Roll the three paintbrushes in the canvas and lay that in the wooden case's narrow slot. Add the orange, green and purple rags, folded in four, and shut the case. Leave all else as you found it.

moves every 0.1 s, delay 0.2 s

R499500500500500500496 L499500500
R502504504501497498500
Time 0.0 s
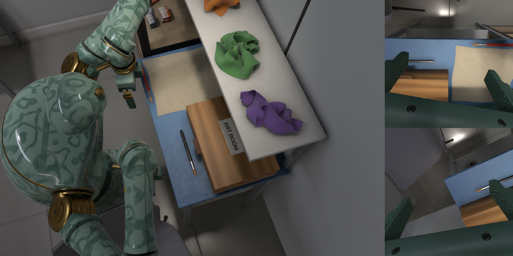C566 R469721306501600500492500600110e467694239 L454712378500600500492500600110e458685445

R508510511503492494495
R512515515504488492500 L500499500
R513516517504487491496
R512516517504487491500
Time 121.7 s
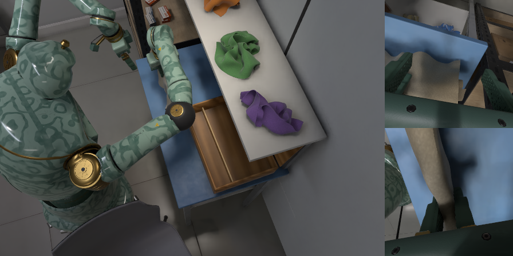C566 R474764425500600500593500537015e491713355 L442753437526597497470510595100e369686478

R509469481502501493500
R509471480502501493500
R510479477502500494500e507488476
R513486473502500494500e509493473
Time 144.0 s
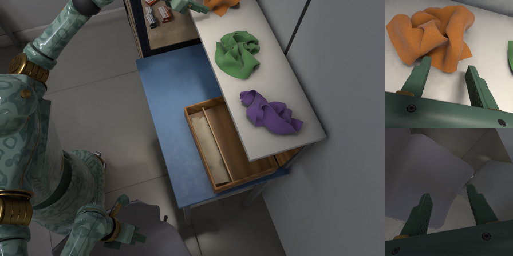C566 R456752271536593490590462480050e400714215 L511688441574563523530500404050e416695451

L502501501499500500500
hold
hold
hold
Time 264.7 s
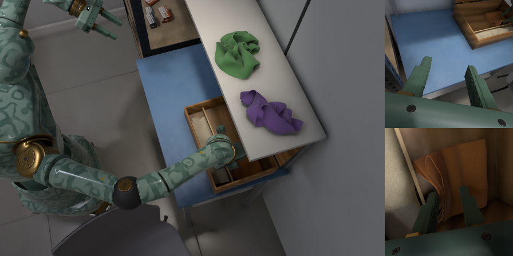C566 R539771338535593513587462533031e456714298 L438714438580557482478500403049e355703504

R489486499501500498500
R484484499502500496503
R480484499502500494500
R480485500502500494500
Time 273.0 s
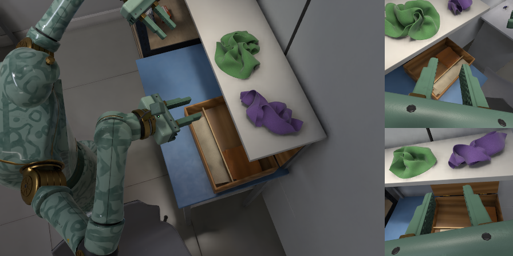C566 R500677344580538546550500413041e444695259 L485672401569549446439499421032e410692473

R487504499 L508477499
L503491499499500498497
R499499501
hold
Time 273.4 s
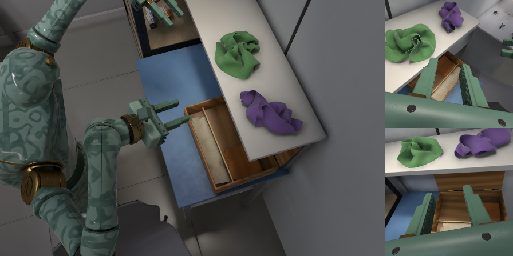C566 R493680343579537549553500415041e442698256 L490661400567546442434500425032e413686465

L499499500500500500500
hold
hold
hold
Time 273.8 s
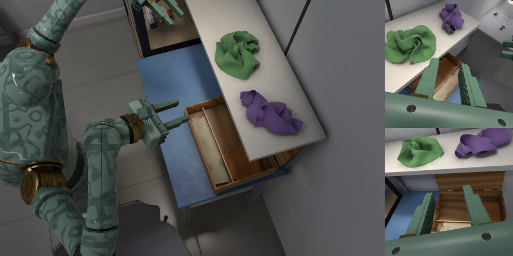C566 R494680344578537550553500415041e443698256 L490661400568545442435500424029e413686465

L500501500
L502506498501502502500e499498499
L506515496502504505500e500497496
L510524494503506507500e502496493
L514532495504508509500e504496490
L517534498503509509500e505493487
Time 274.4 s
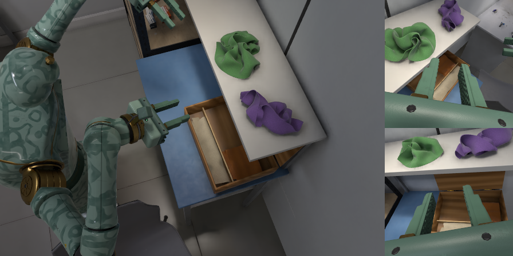C566 R493679344578537550553500415041e443697256 L491664399565548441433499426029e413686464

L518532502501509508500e505493486
L520526507500508505500e505494485
L521518512499506502500e505494484
L521508517498503498500e503494486
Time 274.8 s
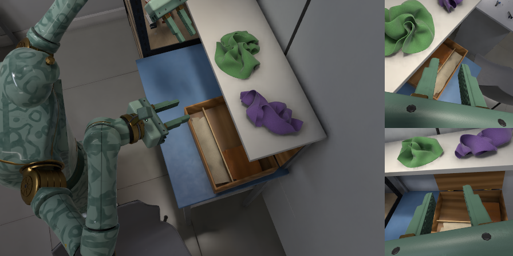C566 R494680344579537549553500415041e443698256 L499677398550558436425493435029e415683459

L519499519497501494500e502494490
L517493519498500492500e501495490
L514490518499500492500e501497490
L510490513499500493500e501498493
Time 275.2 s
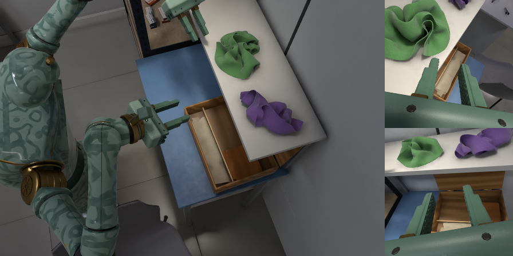C566 R494679344578537549553500415041e443698256 L508682404547555431421492440029e416681453

L505492508499499495500e500498499
Le500499501
L500498501500500499500
hold
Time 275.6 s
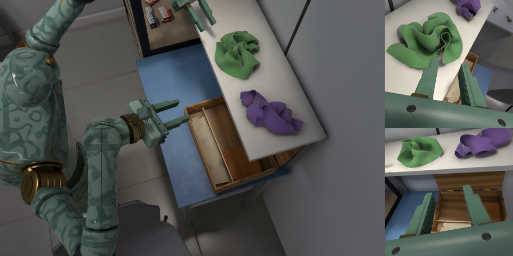C566 R494679344578537550553500415041e443698256 L512678410553549430420499440029e417680451

hold
L501504498500500500497
L503509496500500500495
L505511495
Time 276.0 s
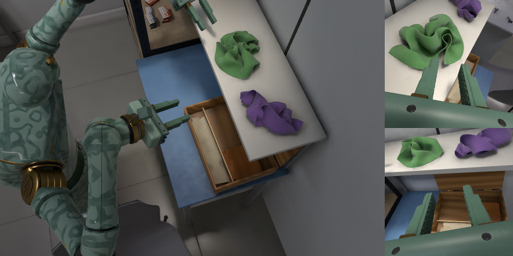C566 R494680344578537549553500415041e443698256 L513678410553548430420500440029e417680451

L506511496
L505511496
L505510495
L504508494
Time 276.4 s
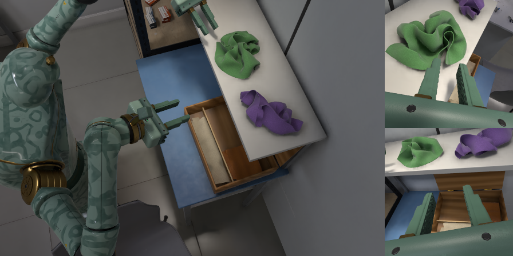C566 R494680344578537549553500415041e443698256 L515682409553548430420500440024e418682451

L503505491500499500497
L502503490
L502502490
L503504490
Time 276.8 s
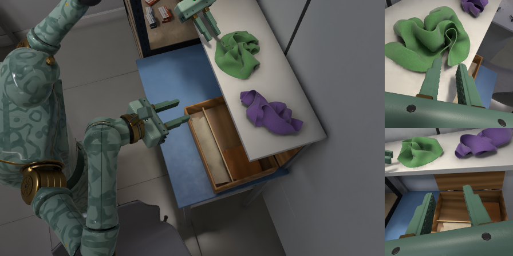C566 R494680344578537549553500415041e443698256 L517686406553549430421500439021e420683451

L503504490
L502503490
L502503491
L501502494
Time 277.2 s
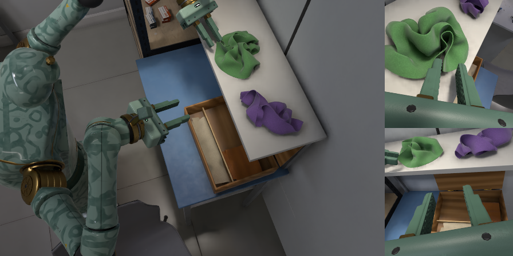C566 R494680344578537549553500415041e443698256 L518688402553548431421500439021e421683449

hold
hold
hold
hold
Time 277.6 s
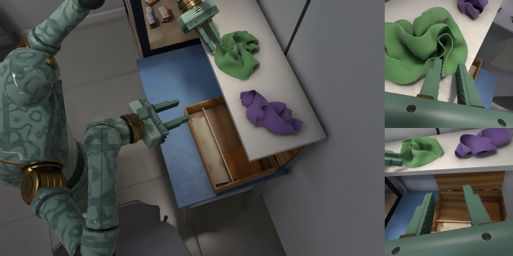C566 R494680344578537549553500415041e443698256 L519689399553549431421500439021e421684448

L500499500500500500479
hold
hold
hold
hold
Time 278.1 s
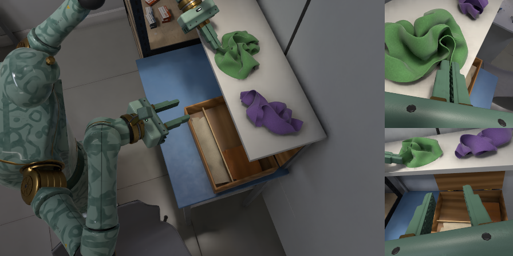C566 R494680344578537549553500415041e443698256 L519689399553548431421500439002e421684447

hold
R499504499 L497493500
R499509497500499500500 L496486500
R499511496 L495483499499499499500
R499511496501498500500 L495483498
R499511498 L495483500499499499500
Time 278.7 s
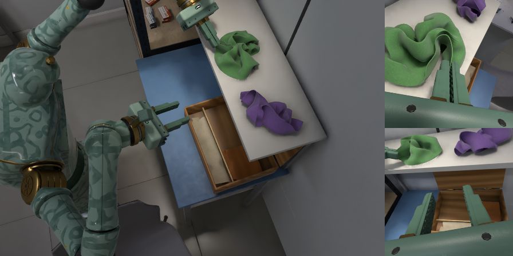C566 R494682343578537550554500416041e442699255 L518686400553548431421500439002e421683447

R499512497500499500500 L496483499499499499500
R499512497500499499500 L496483499499498499500
R499511497 L495484499499498499500
R499511497500498500500 L491485496499498499500
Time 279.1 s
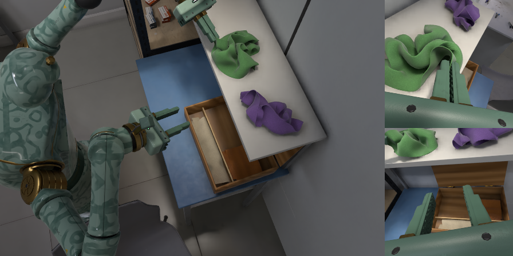C566 R493687342577537552556500417041e442703252 L517679399555547431422500437002e420681445

R499511497 L488487493499498499500
R499512497500499500500e495506493 L486487491499498498500
R499511497500499499500e494506492 L486487491498498498500
R499511496 L485487491498498499500
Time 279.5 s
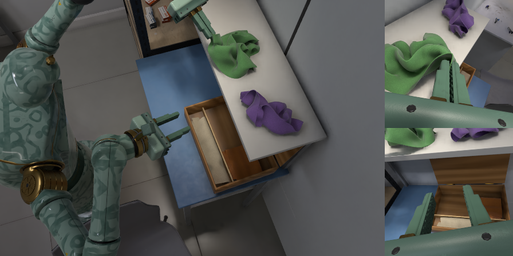C566 R493692341576536553557500418041e440707249 L513673397558545432424500435002e416677446

R499512497500498500500 L486487491499498499500
R500512497 L486488491499497499500e489494507
R499511497 L486489491498498499500e491497509
R499511497500499500500 L484493490498498499500e490497510
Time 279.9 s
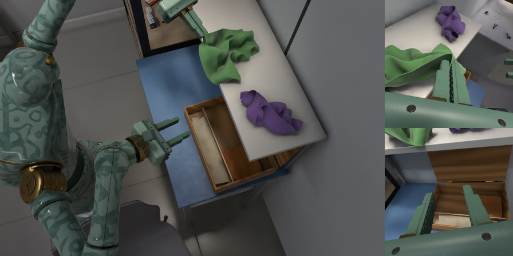C566 R493697339575536555559500419041e438710246 L508668393561542433426500433002e410672449

R499511497 L483498488e490498510
R500511496501498499500 L483501486500499499500e491499511
R500511497 L484501487e492500510
R499512497 L483501487499500499500e492499509
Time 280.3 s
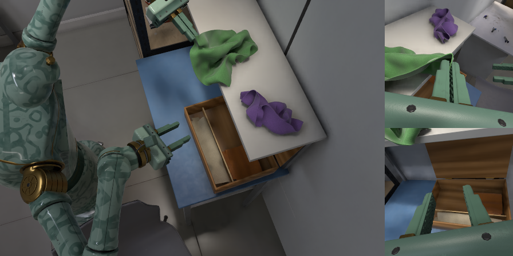C566 R493702338575535556560500420041e436713244 L501666389563540434428500431002e406671453

R499512497500499500500 L483502487e492499508
R499512497500498500500 L483502487499499500500e493499507
R499511497 L483502487499499500500e494500506
R499511497500499500500 L484502487499499499500e494500505
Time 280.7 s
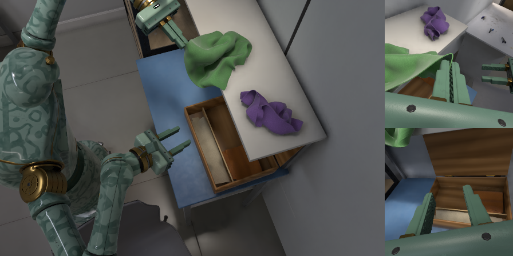C566 R493707337574534558562500421041e434716242 L494667384564539434428500430002e403671457

R499510497500499500500 L485502489e495499504
R499506498 L489500492e497499502
Le499500501
hold
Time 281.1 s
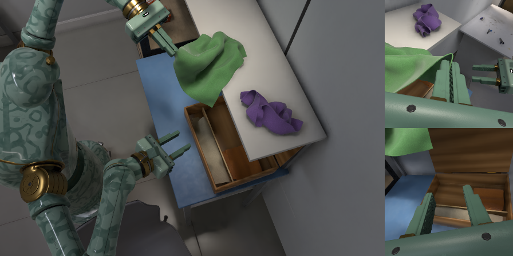C566 R493712336573534559563500422041e431719240 L488668379565538435429500429002e401671459

hold
hold
L499500500500499500500
hold
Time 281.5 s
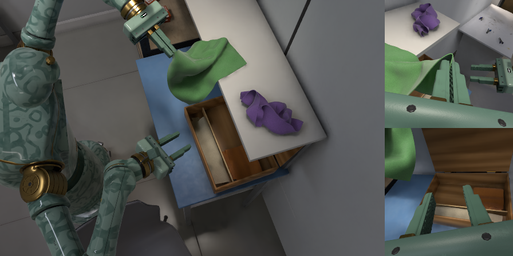C566 R493712336573535559563500423041e431719239 L488668378565538435429500429002e400671459

hold
hold
hold
hold
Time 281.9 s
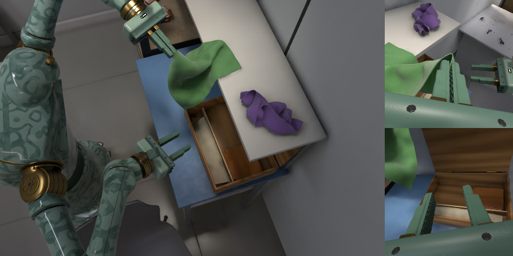C566 R493712336573535559563500422041e431719239 L488668378566538435430500429002e400670459

hold
hold
hold
hold
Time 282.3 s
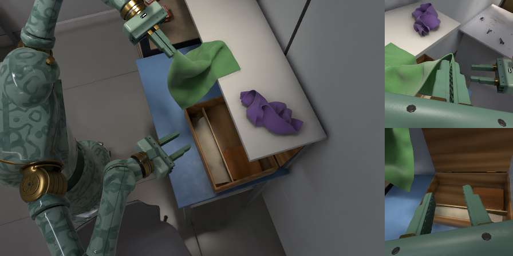C566 R493712336573535559563500423041e431719239 L488668378566538435430500429002e400670459

hold
hold
hold
hold
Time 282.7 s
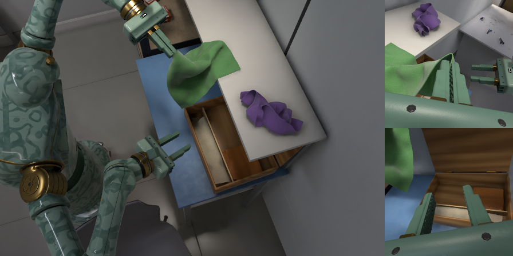C566 R493712336573535559563500423041e431719239 L488668378566538435430500429002e400670459

hold
hold
hold
hold
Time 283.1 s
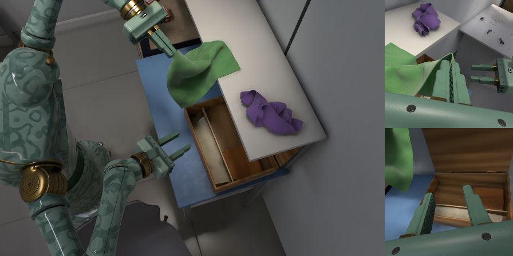C566 R493712336573535559563500422041e431719239 L488668378566538435430500429002e400670459

R497503510501499499500
R494506520
R493507525501499498500
R493506525501498498500
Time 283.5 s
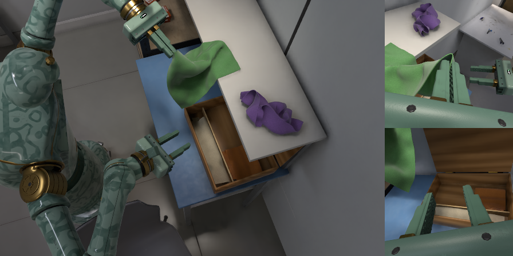C566 R493713338573533560564500423041e432719240 L488668378566538435430500429002e400670459

R492506524502498499500
R492507524502498499500
R492507524501499498500e516495515
R493507524501499498500
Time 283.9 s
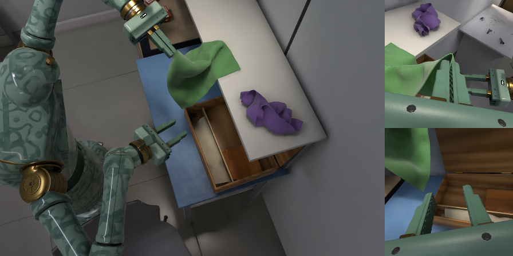C566 R490716348572531562565500424041e439718245 L488668378566538435430500429002e400670459

R493506525501499498500 L499499500
R494507524501498499500
R501506522
R509506518
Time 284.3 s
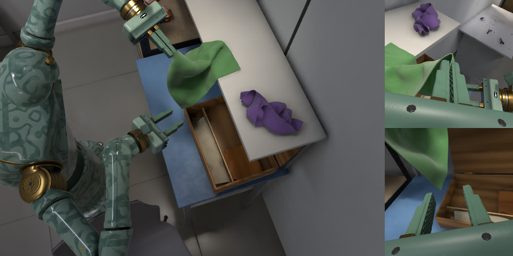C566 R488719359572528564567500425041e446717252 L488668378566538435430500429002e400670459

R513506517
R513506517
R513505517
R512505516e510500515
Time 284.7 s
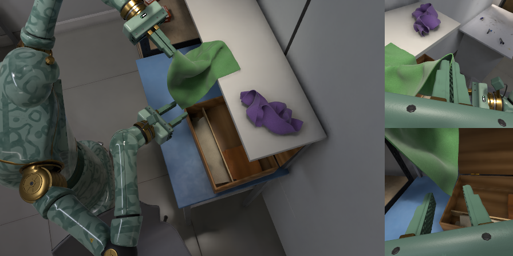C566 R492722367571528565567500426041e452717259 L488668378566538435430500429002e400670459

R507503510
R502500503
hold
hold
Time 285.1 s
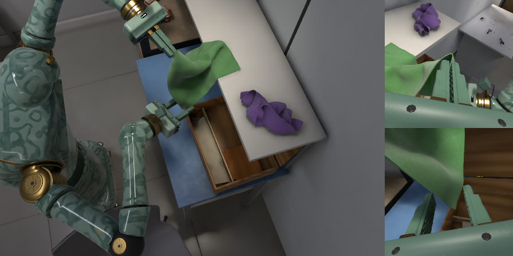C566 R496723372571528565567500426041e457718265 L488668379566538435430500429002e400670459

hold
hold
hold
hold
R499499500500500500460
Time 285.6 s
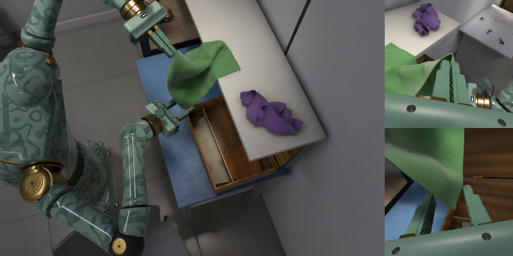C566 R496723372571528565567500426041e456718265 L488668378566538435430500429002e400670459

hold
hold
hold
hold
hold
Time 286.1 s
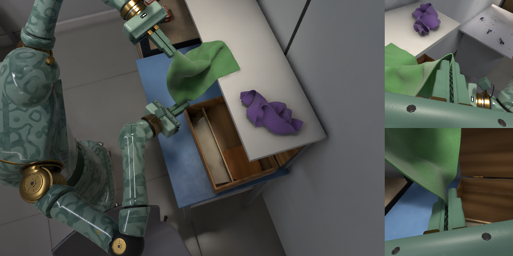C566 R496723372571528565567500426002e456718265 L488668378566538435430500429002e400670459

hold
B499500501
B495504511
B487511528
B479518545
B474522555
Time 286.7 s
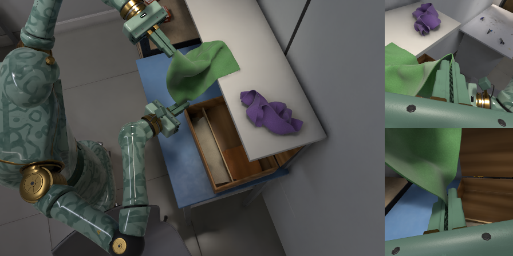C566 R495724373570528566568500427002e457718266 L487669380566538436431500428002e398670460

B473522557
B477519548
B485513532
R501500498501500500500
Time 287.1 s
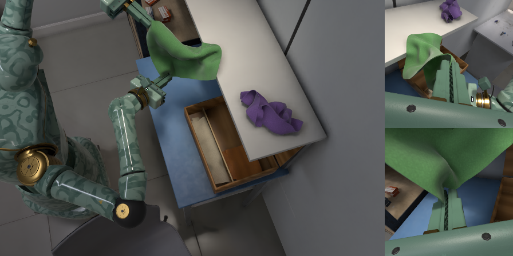C566 R479723401560528575578500437002e457718289 L470668407575538446442500419002e371670473

hold
hold
R499499500
hold
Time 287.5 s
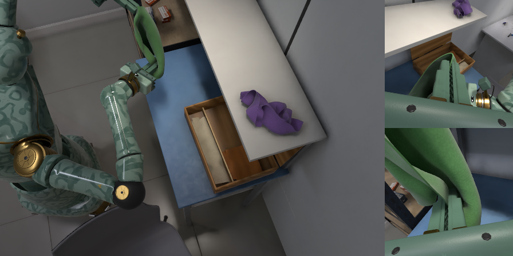C566 R472723411556528578581500442002e456718298 L463668416578538450446500416002e360670476

hold
hold
hold
hold
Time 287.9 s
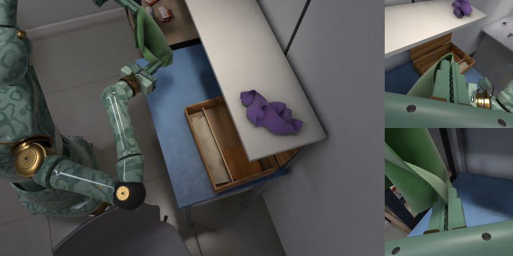C566 R472723411556528578581500442002e456718298 L463668416578538450446500416002e360670476

hold
hold
hold
hold
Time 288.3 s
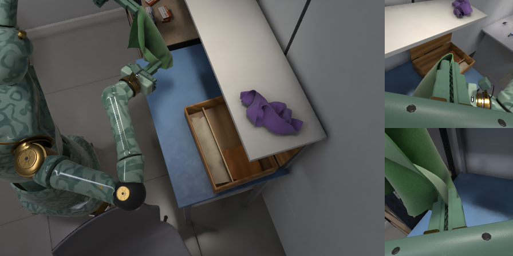C566 R472723411556528578581500442002e456718298 L463668416578538450446500416002e360670476

hold
hold
hold
hold
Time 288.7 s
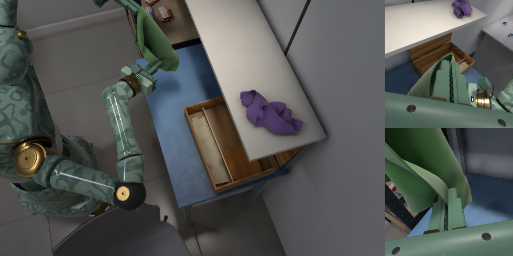C566 R472723411556528578581500442002e456718298 L463668416578538450446500416002e360670476

hold
hold
hold
hold
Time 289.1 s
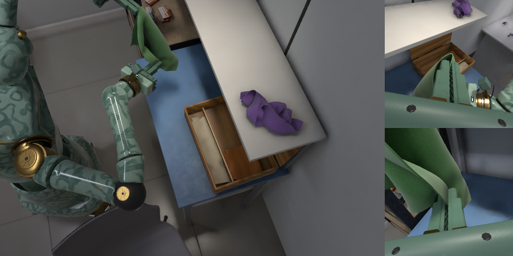C566 R472723411556528578581500442002e456718298 L463668416578538450446500416002e360670476

hold
hold
hold
hold
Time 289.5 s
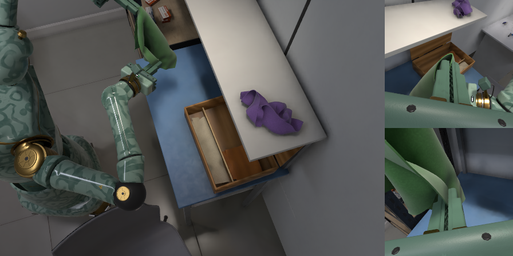C566 R472723411556528578581500442002e456718298 L463668416578538450446500416002e360670476

hold
hold
hold
hold
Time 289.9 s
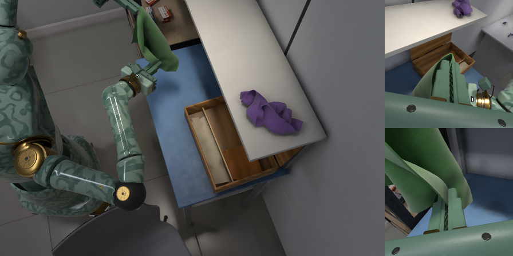C566 R472723411556528578581500442002e456718298 L463668416578538450446500416002e360670476

hold
hold
hold
hold
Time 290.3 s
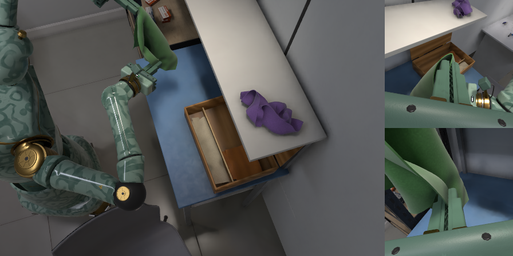C566 R472723411556528578581500442002e456718298 L463668416578538450446500416002e360670476

hold
hold
hold
hold
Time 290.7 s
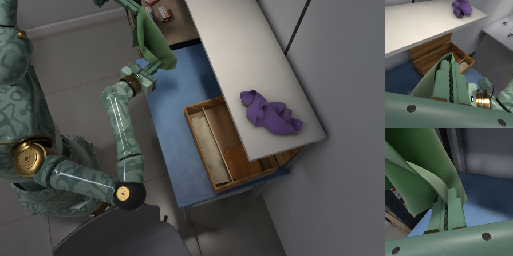C566 R472723411556528578581500442002e456718298 L463668416578538450446500416002e360670476

hold
hold
hold
hold
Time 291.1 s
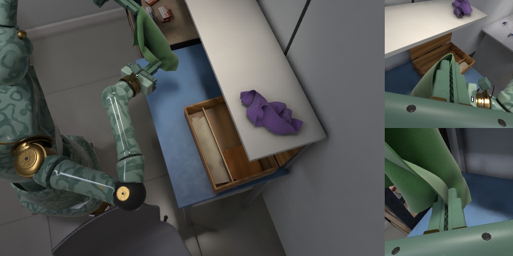C566 R472723411556528578581500442002e456718298 L463668416578538450446500416002e360670476

hold
hold
hold
hold
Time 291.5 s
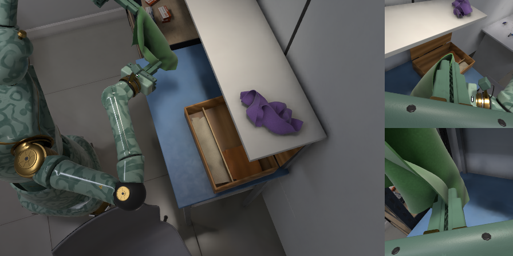C566 R472723411556528578581500442002e456718298 L463668416578538450446500416002e360670476

hold
hold
R502498501497496494500 L499501500499499501500
R504498502495492488500 L499502501499498502500
